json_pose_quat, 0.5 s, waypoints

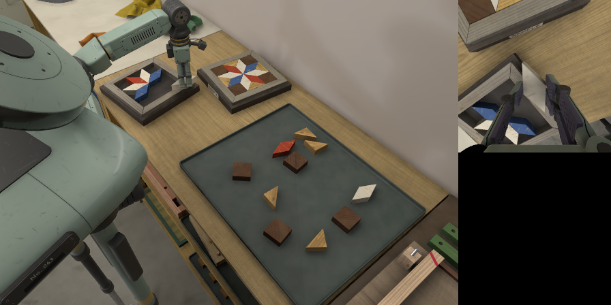R 724 186 105, 0 -1 -100, -72 -70 1, 38. Base. Camera -35 -512 882, 54 36 -76, 55 -83 -1
{"arm": {"position": [0.724, 0.186, 0.105], "rotation": [0.003, 0.921, -0.390, 0.000], "gripper": 0.038}, "base": [0.000, 0.000, 0.000]}

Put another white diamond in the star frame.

{"arm": {"position": [0.732, 0.293, 0.093], "rotation": [-0.001, 0.891, -0.454, -0.002], "gripper": 0.000}}
